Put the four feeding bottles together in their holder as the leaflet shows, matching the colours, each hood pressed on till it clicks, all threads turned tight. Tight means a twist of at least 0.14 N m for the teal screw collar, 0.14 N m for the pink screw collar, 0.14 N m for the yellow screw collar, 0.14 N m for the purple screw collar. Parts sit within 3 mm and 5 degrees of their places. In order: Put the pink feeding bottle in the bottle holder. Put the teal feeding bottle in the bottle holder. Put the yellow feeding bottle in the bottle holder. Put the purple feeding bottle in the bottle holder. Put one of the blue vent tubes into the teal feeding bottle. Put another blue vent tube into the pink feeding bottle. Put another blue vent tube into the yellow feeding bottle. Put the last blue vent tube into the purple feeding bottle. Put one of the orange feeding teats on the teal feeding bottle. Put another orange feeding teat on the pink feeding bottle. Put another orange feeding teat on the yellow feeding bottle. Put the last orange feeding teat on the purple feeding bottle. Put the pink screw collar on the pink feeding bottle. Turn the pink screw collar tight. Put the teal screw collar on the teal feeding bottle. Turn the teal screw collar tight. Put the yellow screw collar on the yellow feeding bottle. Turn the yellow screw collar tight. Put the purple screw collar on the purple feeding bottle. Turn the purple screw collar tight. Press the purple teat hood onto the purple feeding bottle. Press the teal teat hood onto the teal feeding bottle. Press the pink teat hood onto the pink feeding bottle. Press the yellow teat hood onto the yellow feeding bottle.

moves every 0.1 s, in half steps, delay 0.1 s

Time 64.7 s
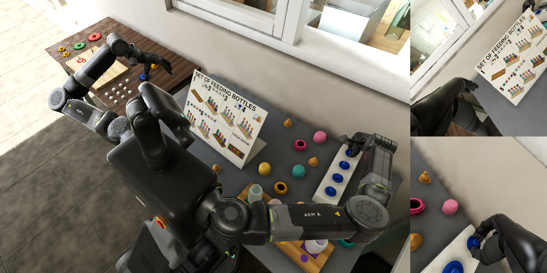C554 R630720381500600501538499592017t515528624i523561626m506558625r490540566l478539560e581660294 L429669461500600500411500453096t515512623i521394624m504394625r487393622l472396602e347654413

Rm500495500
Rt500504499i500497499m500499499
Rt501510498i500495499m500497498r500500499l501500499
R499502497499500502500t501514497i499493498m500496497r500500497l501500497
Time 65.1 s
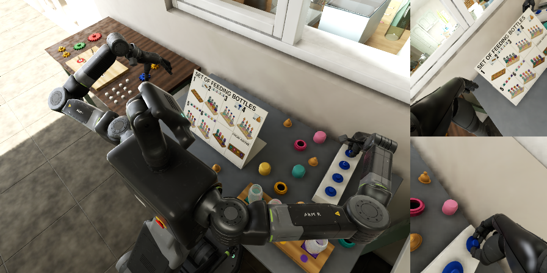C554 R630720382500600501538499592014t515528624i523559625m506555625r490540566l478539560e581660294 L429669461500600500411500453096t515512623i521394624m504394625r487393622l472396602e347654413

Rt501512497m500494497
R500502500t500509498r500500497l501500497
Rt500508498i499495498r500500497l501500498
R500490500l501500498
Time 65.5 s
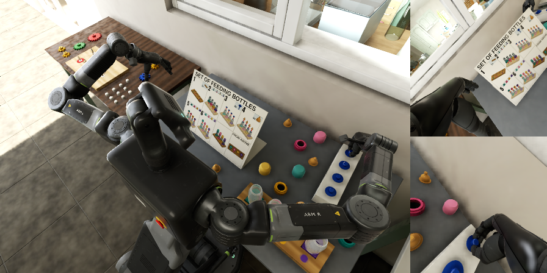C554 R630720381499600500538500592011t515531624i523558625m506556625r490540562l479539556e581660295 L429669461500600500411500453096t515512623i521394624m504394625r487393622l472396602e347654413

R500470500r500500497l500500498
R498436499500498500500
R495404497500494500500r500501497l500500498e501452489
R474396486500486500500
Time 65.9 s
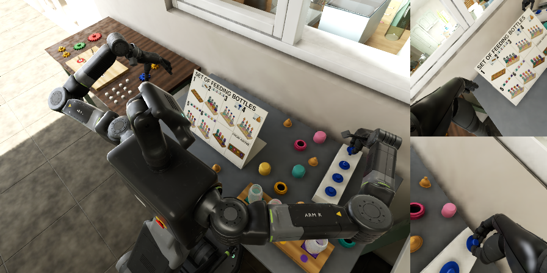C554 R630712381499600500538500593011t515531624i523558625m506555625r490540559l479539554e581657294 L429669461500600500411500453096t515512623i521394624m504394625r487393622l472396602e347654413

R435414469500476500500
R400442454500464500500r500501498l500501499
R381458446500456500500t500511497
R375466445499446502500t500512496i499494498m499493497r500501499l500501499e486490422
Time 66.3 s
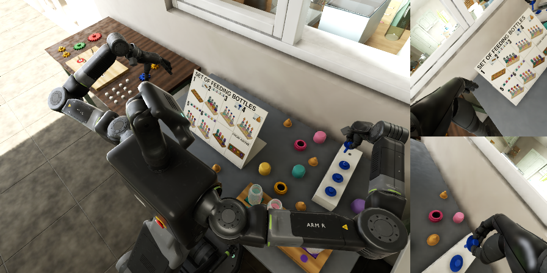C554 R616696376500600500520500598011t515531624i523558625m506555625r490541557l479540552e580650284 L429669461500600500411500454096t515512623i521394624m504394625r487393622l472396602e347653413

R373470444499438502500t501513496r500501499l500501499e485492435
R374470447499428502500l500501499e487494452
R376472448499420502500r499501499e490498467
R378472449498412504500e495496484
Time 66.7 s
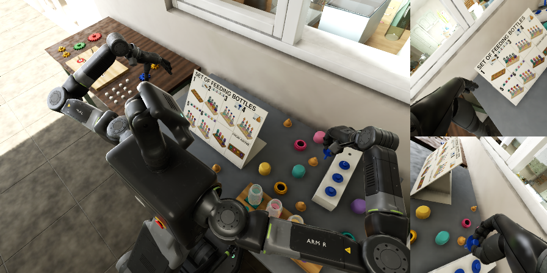C554 R591689366501600500477500597010t515531624i523558625m505555625r490542556l478541551e577649270 L429669461500600500411500453096t515512623i521394624m504394625r487393622l472396602e347653413

R382472449498410504500
R385472451499410502500
R384472450499410502500
R381472451498410504500
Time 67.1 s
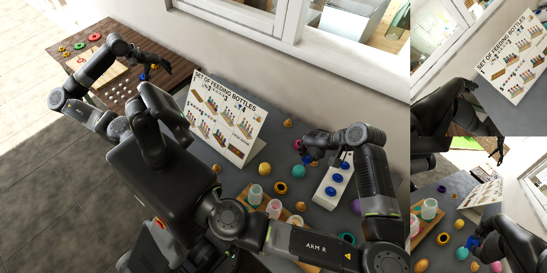C554 R568683356501600500426501567010t515531624i523558625m505555625r490543556l478541551e576649267 L429669461500600500411500453096t515512623i521394624m504394625r487393622l472396602e347653413

R379472450498412504500e508482527
R376472448498418504500
R377474446497426501500
R384498450497434501500
